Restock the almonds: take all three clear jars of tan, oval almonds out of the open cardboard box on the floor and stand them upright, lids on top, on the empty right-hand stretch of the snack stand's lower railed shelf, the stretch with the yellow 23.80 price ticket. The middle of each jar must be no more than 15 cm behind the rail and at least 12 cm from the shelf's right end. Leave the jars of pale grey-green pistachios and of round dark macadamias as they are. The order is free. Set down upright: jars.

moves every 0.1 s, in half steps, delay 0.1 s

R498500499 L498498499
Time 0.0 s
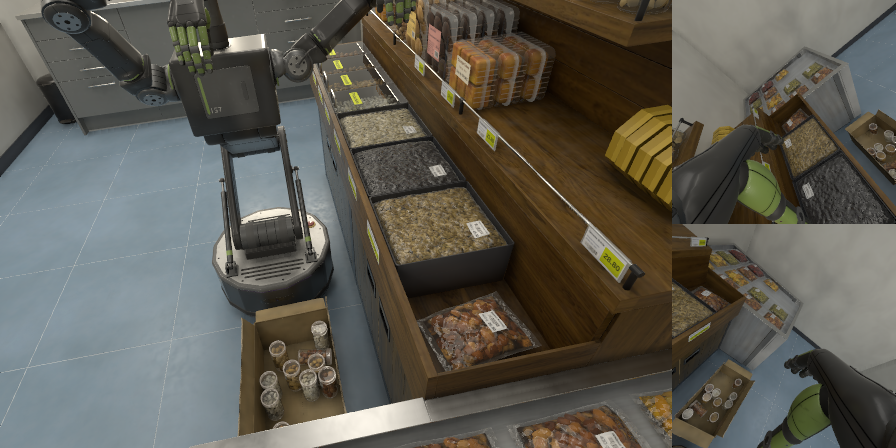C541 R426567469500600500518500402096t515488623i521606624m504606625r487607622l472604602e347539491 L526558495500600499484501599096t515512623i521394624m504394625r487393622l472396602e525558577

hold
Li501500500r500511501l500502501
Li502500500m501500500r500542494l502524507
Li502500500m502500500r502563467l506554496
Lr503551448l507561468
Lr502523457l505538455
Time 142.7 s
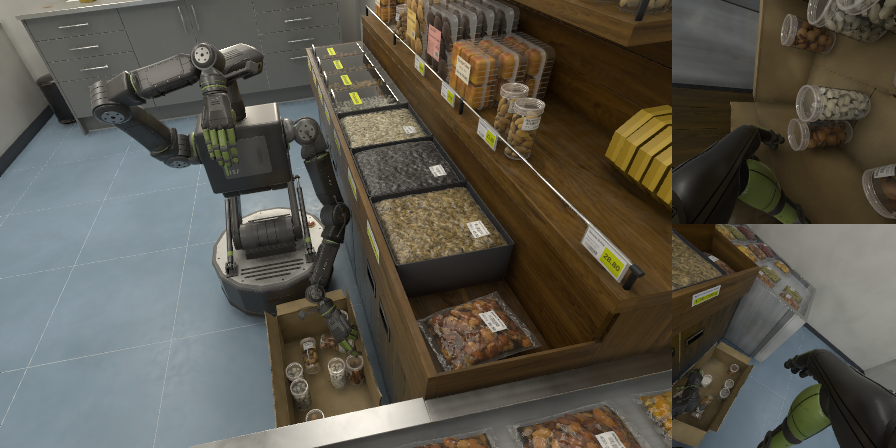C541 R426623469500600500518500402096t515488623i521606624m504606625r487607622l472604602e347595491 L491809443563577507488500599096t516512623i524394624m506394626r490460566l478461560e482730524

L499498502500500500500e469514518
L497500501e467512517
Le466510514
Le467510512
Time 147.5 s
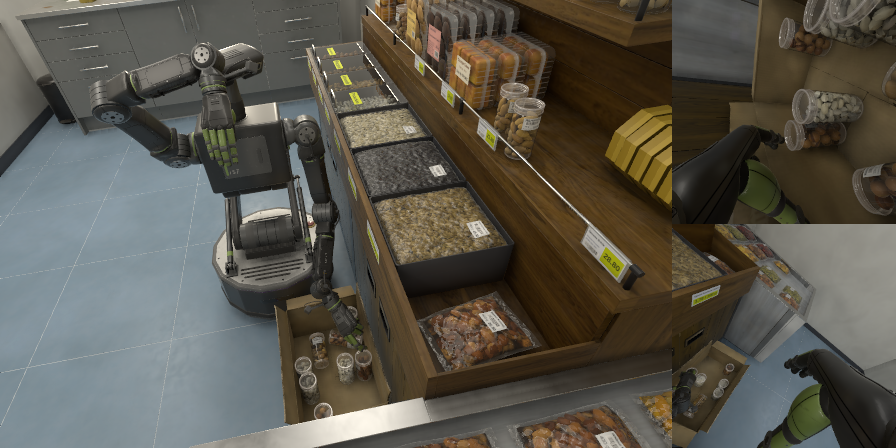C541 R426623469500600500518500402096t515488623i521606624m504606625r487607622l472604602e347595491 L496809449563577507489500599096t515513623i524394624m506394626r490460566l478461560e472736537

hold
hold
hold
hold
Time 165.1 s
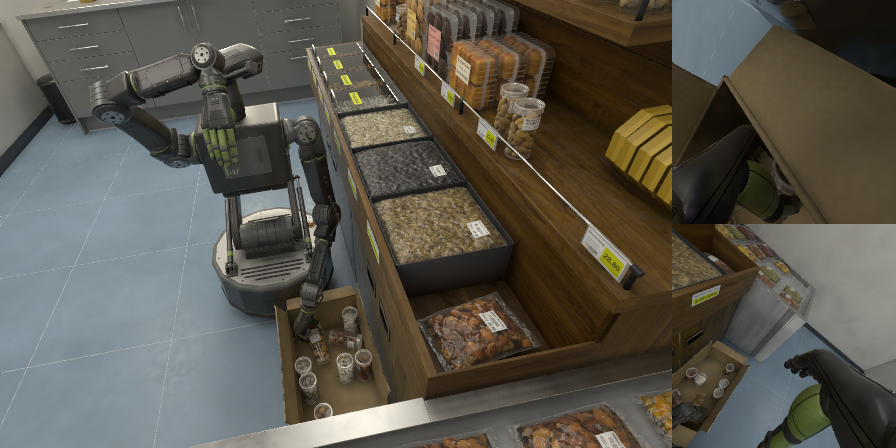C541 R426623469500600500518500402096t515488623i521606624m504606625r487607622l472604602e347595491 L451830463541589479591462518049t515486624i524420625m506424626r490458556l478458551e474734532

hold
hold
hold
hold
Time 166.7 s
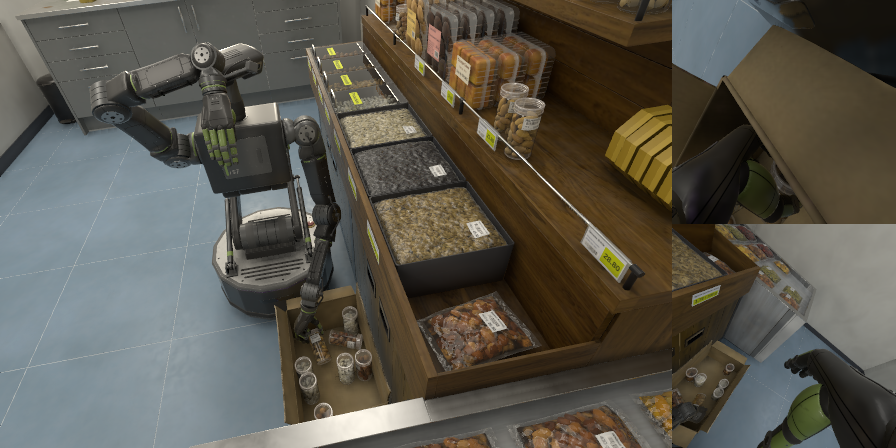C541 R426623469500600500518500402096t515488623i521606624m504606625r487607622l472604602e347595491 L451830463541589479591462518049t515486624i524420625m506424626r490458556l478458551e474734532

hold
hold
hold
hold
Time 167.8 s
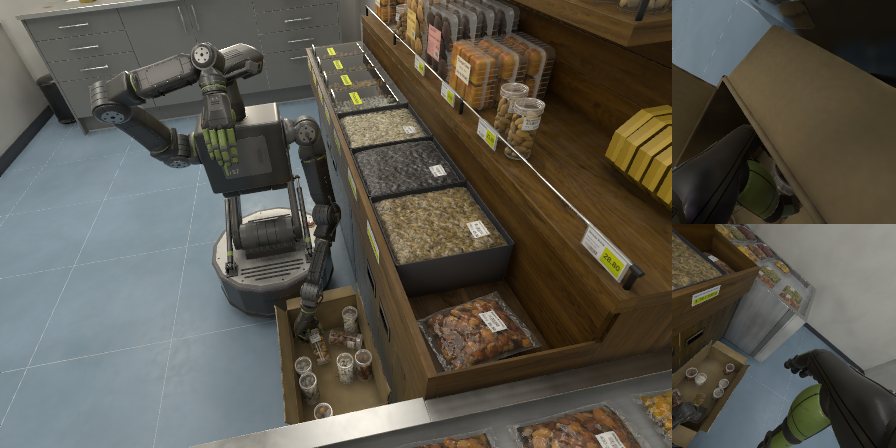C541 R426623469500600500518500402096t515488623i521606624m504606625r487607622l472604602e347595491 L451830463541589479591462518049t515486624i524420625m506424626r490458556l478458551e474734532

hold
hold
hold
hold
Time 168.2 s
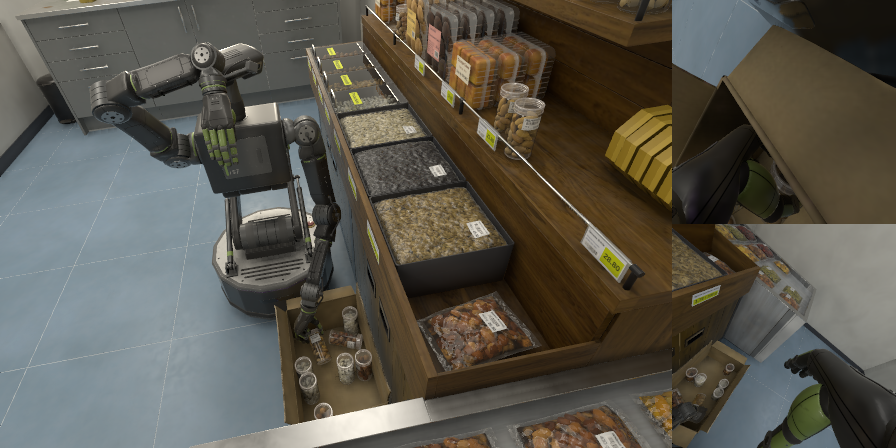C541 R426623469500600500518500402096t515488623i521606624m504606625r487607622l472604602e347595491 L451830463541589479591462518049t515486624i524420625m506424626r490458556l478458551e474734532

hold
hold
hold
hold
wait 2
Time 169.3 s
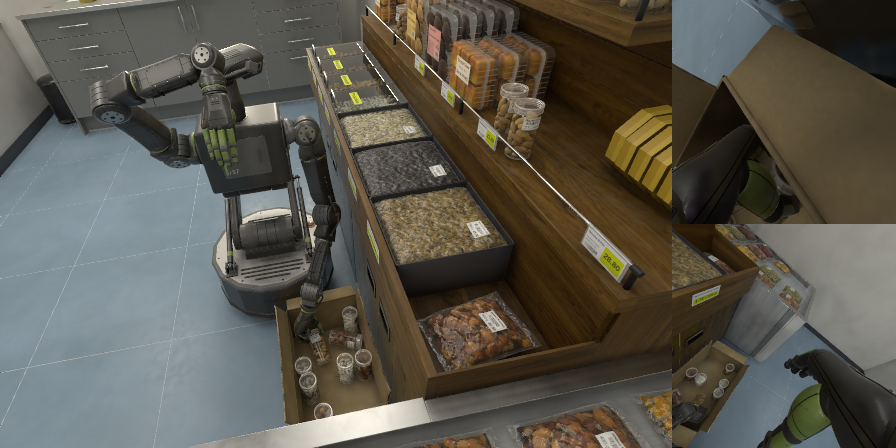C541 R426623469500600500518500402096t515488623i521606624m504606625r487607622l472604602e347595491 L451830463541589479591462518049t515486624i524420625m506424626r490458556l478458551e474734532

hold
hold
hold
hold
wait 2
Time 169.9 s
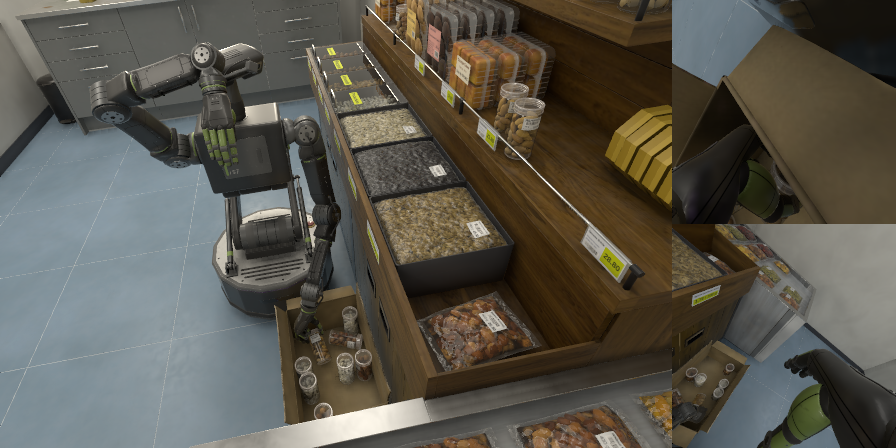C541 R426623469500600500518500402096t515488623i521606624m504606625r487607622l472604602e347595491 L451830463541589479591462518049t515486624i524420625m506424626r490458556l478458551e474734532

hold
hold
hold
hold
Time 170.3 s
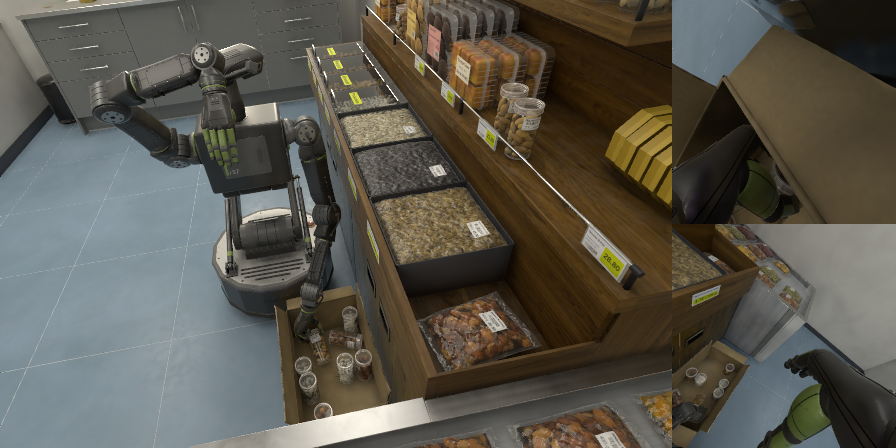C541 R426623469500600500518500402096t515488623i521606624m504606625r487607622l472604602e347595491 L451830463541589479591462518049t515486624i524420625m506424626r490458556l478458551e474734532

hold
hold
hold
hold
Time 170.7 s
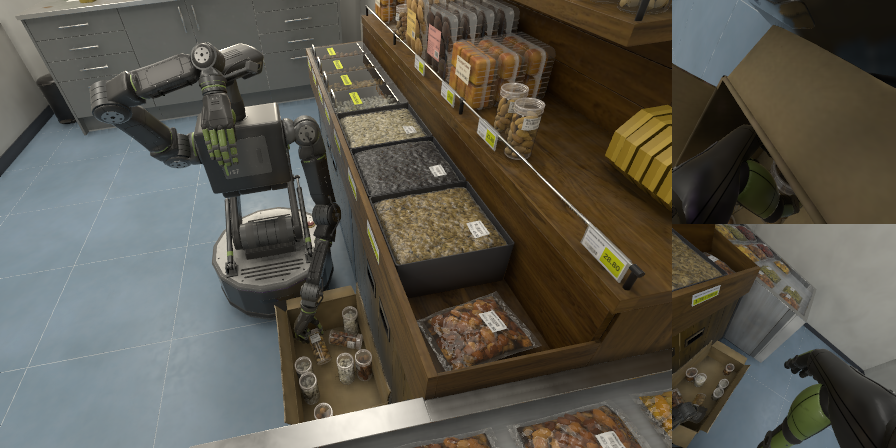C541 R426623469500600500518500402096t515488623i521606624m504606625r487607622l472604602e347595491 L451830463541589479591462518049t515486624i524420625m506424626r490458556l478458551e474734532

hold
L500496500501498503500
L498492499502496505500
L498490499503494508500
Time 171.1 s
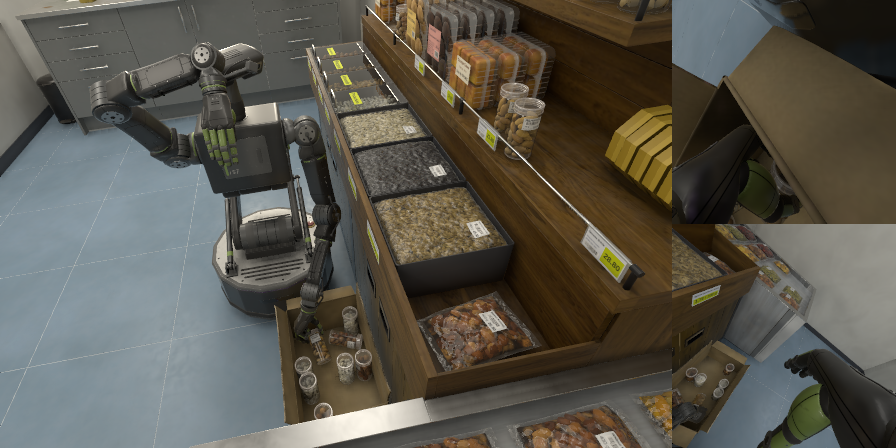C541 R426623469500600500518500402096t515488623i521606624m504606625r487607622l472604602e347595491 L451830463540590480591464519049t515486624i524420625m506424626r490458556l478458551e475734532

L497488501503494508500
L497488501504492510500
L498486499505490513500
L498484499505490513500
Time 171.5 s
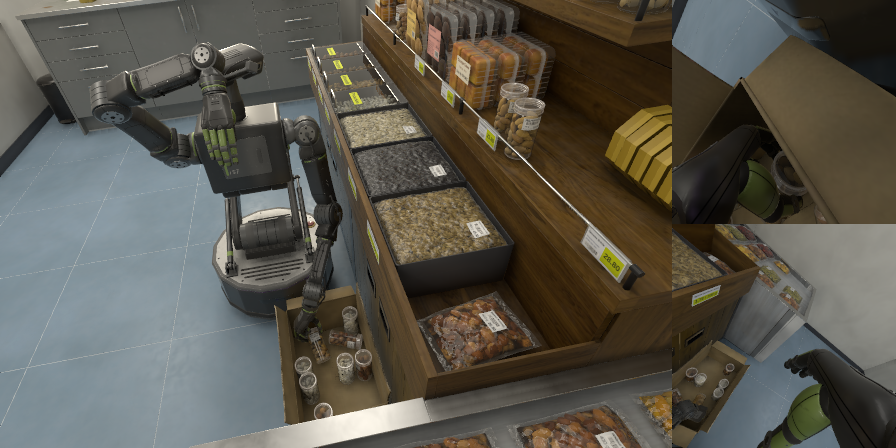C541 R426623469500600500518500402096t515488623i521606624m504606625r487607622l472604602e347595491 L450828463534593485593470522049t515486624i524420625m506424626r490458556l478458551e476734532

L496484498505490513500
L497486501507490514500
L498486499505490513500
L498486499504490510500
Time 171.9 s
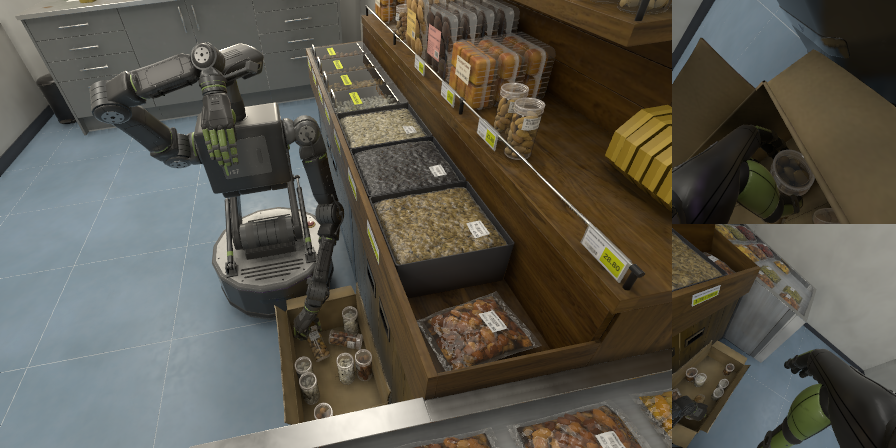C541 R426623469500600500518500402096t515488623i521606624m504606625r487607622l472604602e347595491 L449825463526596491593477527049t515486624i524420625m506424626r490458556l478458551e477734533

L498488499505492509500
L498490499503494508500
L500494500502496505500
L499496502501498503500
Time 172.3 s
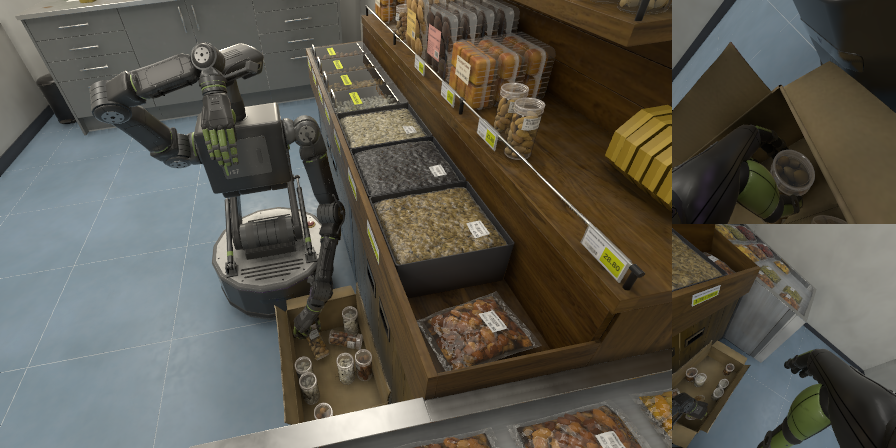C541 R426623469500600500518500402096t515488623i521606624m504606625r487607622l472604602e347595491 L449823464519598496593484533049t515486624i524420625m506424626r490458556l478458551e479734533

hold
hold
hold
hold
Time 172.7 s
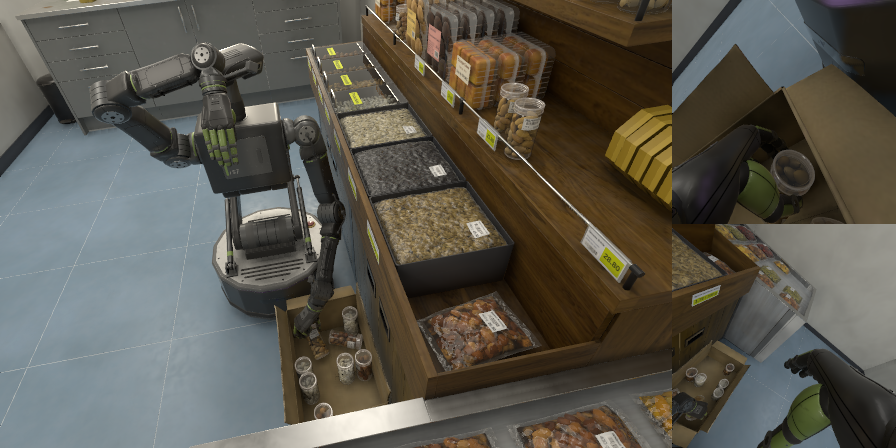C541 R426623469500600500518500402096t515488623i521606624m504606625r487607622l472604602e347595491 L449823464518598497593484533049t515486624i524420625m506424626r490458556l478458551e479734533

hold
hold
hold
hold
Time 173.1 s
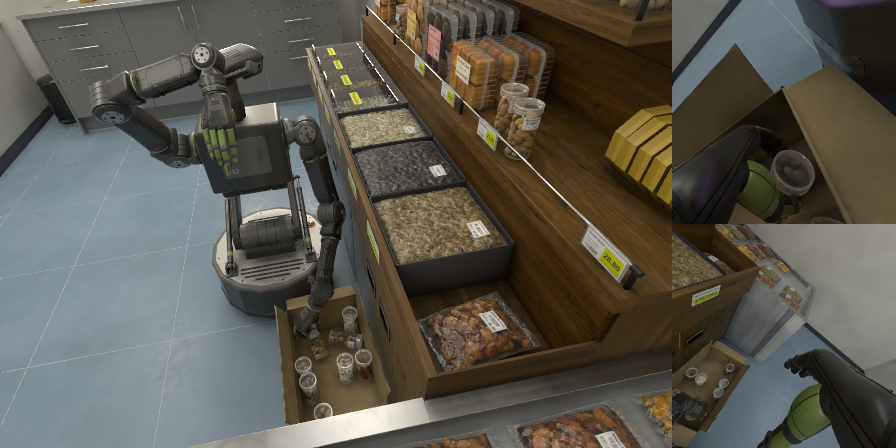C541 R426623469500600500518500402096t515488623i521606624m504606625r487607622l472604602e347595491 L449823464518598497593484533049t515486624i524420625m506424626r490458556l478458551e479734533

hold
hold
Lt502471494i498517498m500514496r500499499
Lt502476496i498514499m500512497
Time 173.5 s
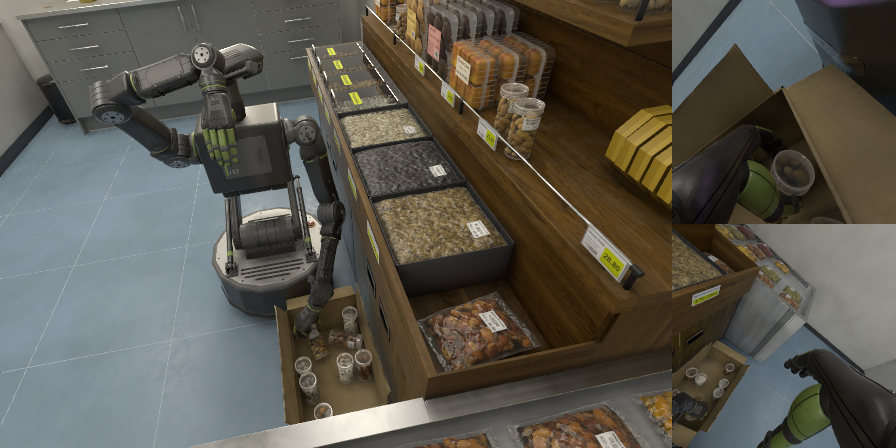C541 R426623469500600500518500402096t515488623i521606624m504606625r487607622l472604602e347595491 L449823464518598497593484533049t515486624i524420625m506424626r490458556l478458551e479734533

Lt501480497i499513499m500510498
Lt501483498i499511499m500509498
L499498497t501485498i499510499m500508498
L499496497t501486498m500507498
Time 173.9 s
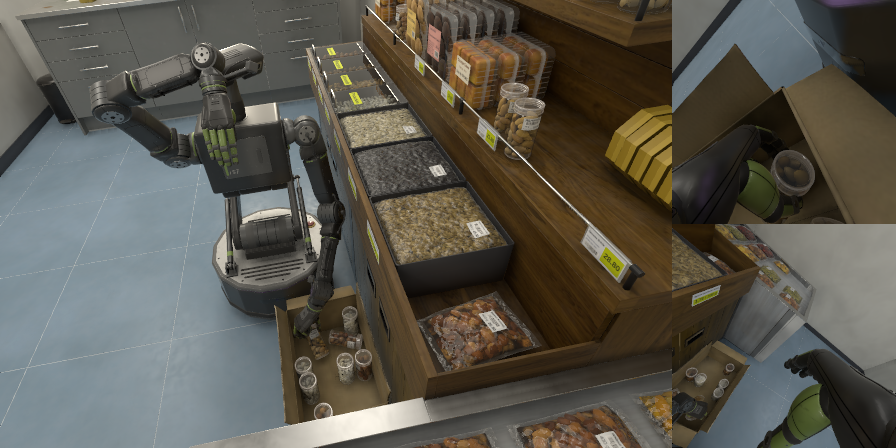C541 R426623469500600500518500402096t515488623i521606624m504606625r487607622l472604602e347595491 L449823464518598497593484533050t514487625i525420626m506424626r490457556l478458550e479734533

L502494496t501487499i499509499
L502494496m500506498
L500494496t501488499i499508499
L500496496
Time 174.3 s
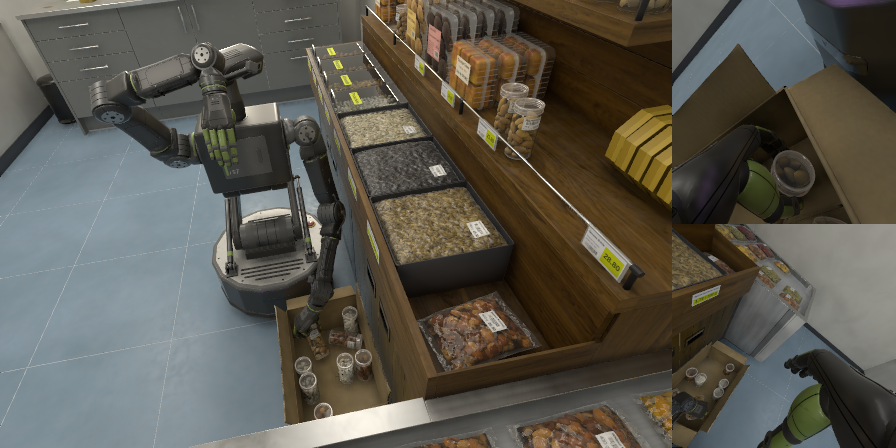C541 R426623469500600500518500402096t515488623i521606624m504606625r487607622l472604602e347595491 L449822463518598497593484533051t514488625i524420626m506424626r490457556l478458550e479733532

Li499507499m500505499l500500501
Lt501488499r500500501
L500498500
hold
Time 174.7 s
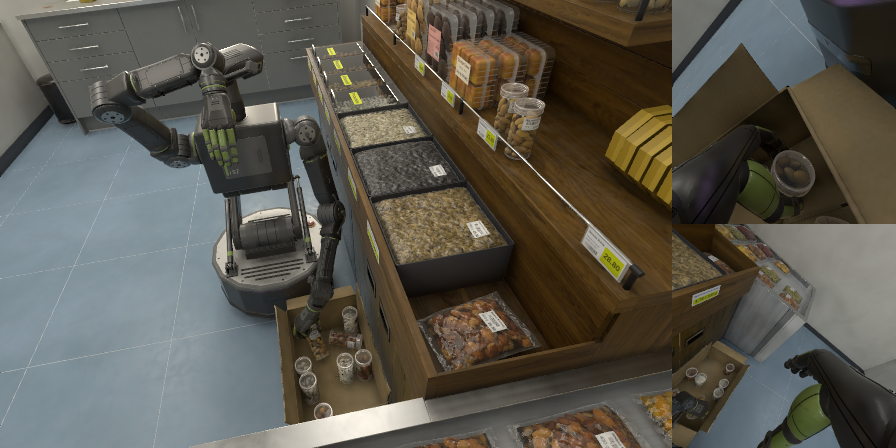C541 R426623469500600500518500402096t515488623i521606624m504606625r487607622l472604602e347595491 L449822462518598497593484533051t515489625i524420625m506424626r490457556l478458551e479733532

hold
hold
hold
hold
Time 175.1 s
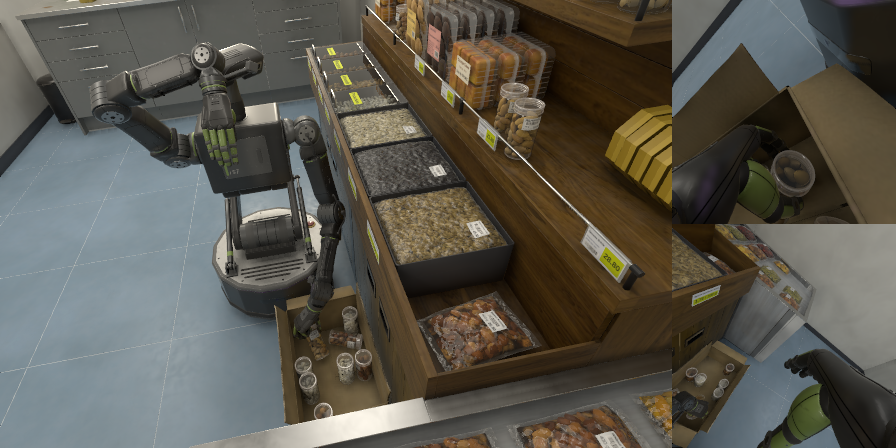C541 R426623469500600500518500402096t515488623i521606624m504606625r487607622l472604602e347595491 L449822462518598497593484533051t515489625i524420625m506424626r490457557l478458551e479733532

hold
hold
hold
hold
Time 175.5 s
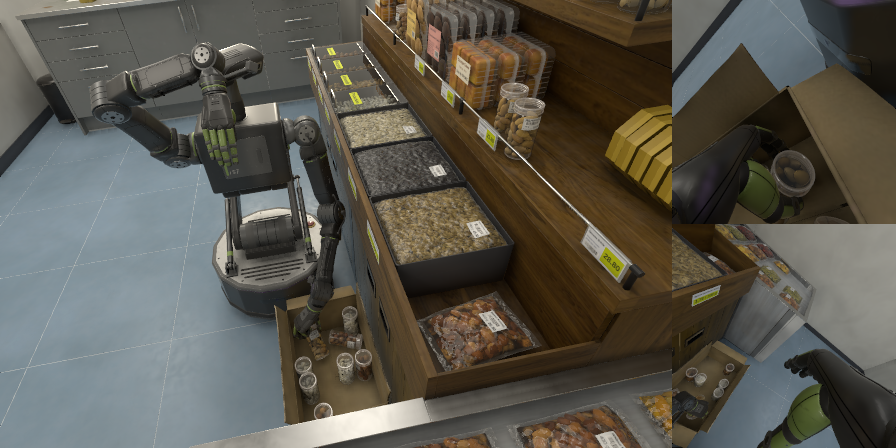C541 R426623469500600500518500402096t515488623i521606624m504606625r487607622l472604602e347595491 L449822462518598497593484533051t515489625i524420625m506424626r490457557l478458551e479733532

hold
hold
hold
hold
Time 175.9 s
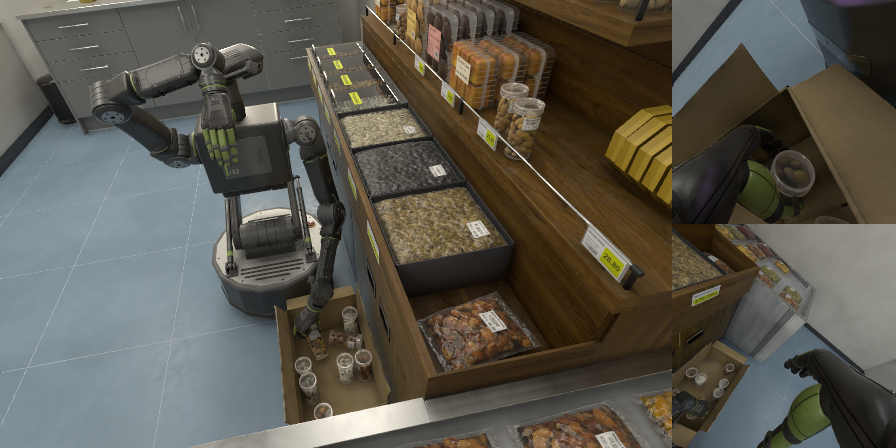C541 R426623469500600500518500402096t515488623i521606624m504606625r487607622l472604602e347595491 L449822462518598497593484533051t515489625i524420625m506424626r490457557l478458551e479733532

hold
hold
hold
hold
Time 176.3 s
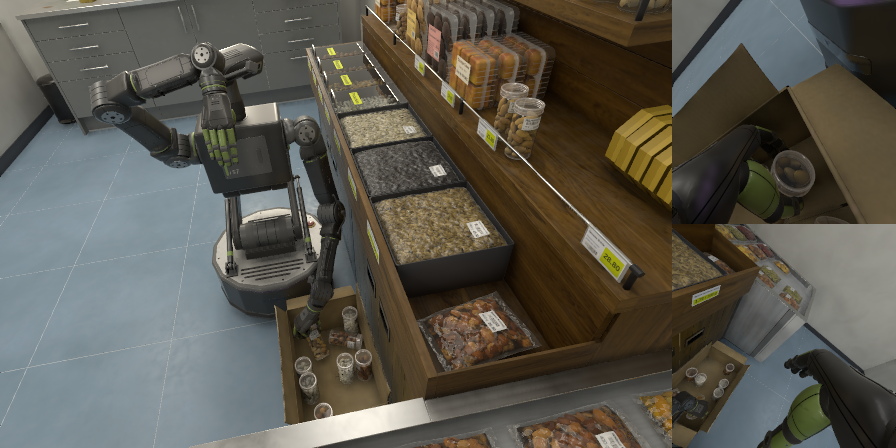C541 R426623469500600500518500402096t515488623i521606624m504606625r487607622l472604602e347595491 L449822462518598497593484533051t515489625i524420625m506424626r490457557l478458551e479733532

hold
hold
hold
hold
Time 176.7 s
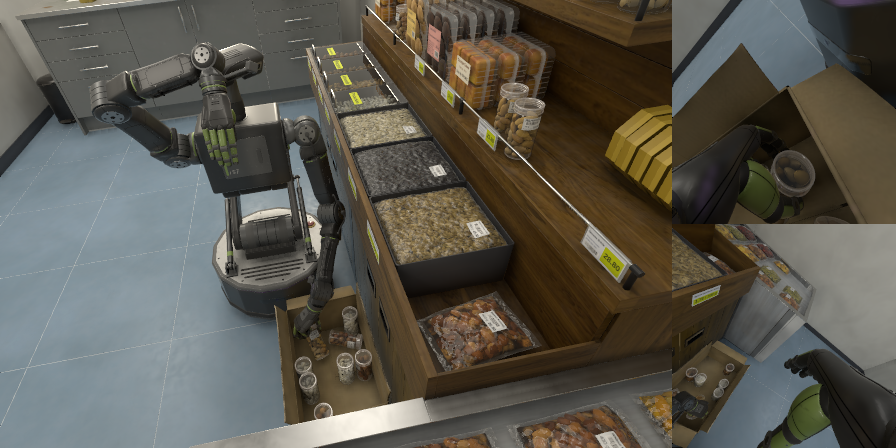C541 R426623469500600500518500402096t515488623i521606624m504606625r487607622l472604602e347595491 L449822462518598497593484533051t515489625i524420625m506424626r490457557l478458551e479733532

hold
hold
hold
hold
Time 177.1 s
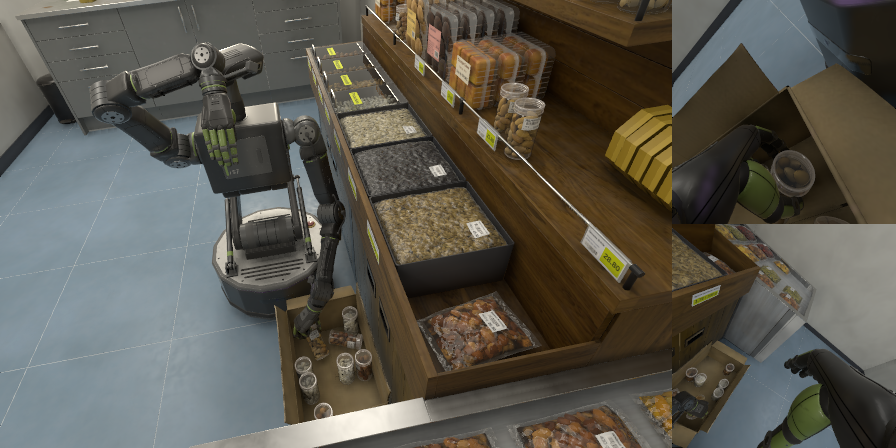C541 R426623469500600500518500402096t515488623i521606624m504606625r487607622l472604602e347595491 L449822462518598497593484533051t515489625i524420625m506424626r490457557l478458551e479733532

hold
hold
hold
hold
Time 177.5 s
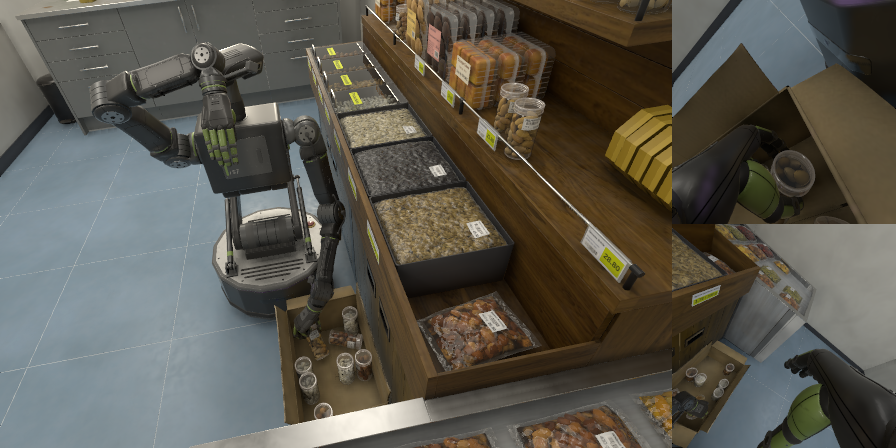C541 R426623469500600500518500402096t515488623i521606624m504606625r487607622l472604602e347595491 L449822462518598497593484533051t515489625i524420625m506424626r490457557l478458551e479733532

hold
hold
hold
hold
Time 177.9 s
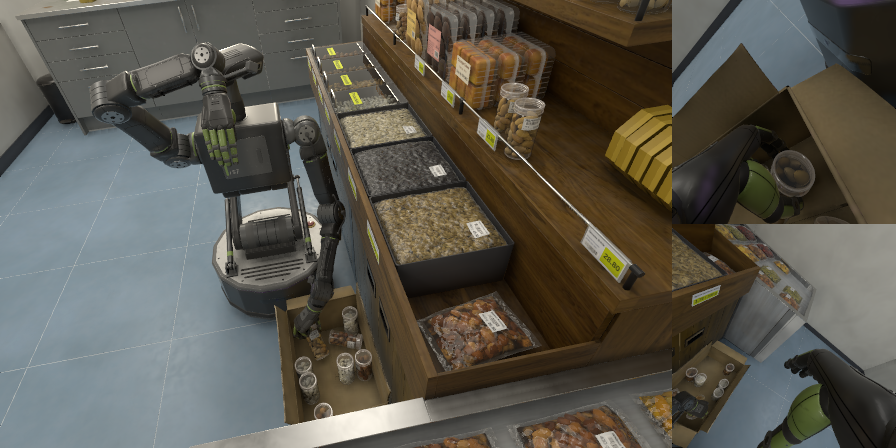C541 R426623469500600500518500402096t515488623i521606624m504606625r487607622l472604602e347595491 L449822462518598497593484533051t515489625i524420625m506424626r490457557l478458551e479733532

hold
hold
hold
hold
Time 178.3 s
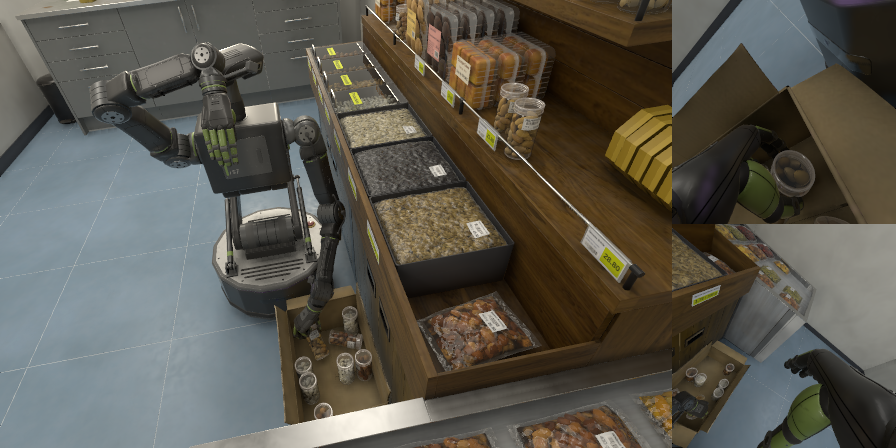C541 R426623469500600500518500402096t515488623i521606624m504606625r487607622l472604602e347595491 L449822462518598497593484533051t515489625i524420625m506424626r490457557l478458551e479733532

hold
hold
hold
hold
